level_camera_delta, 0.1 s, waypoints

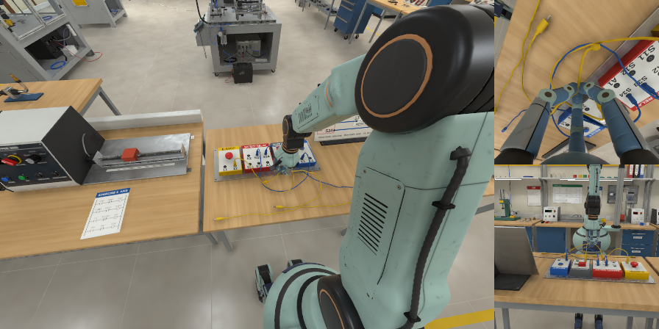R 152 592 393, 0 100 1, -27 -1 96, 0, tips 0 -5 147, 5 5 148, -6 5 148. Base. Camera 715, 0 81 58, 100 0 0

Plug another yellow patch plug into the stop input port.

R513481489500498500512t500516491i480487486m519488487 B500500500
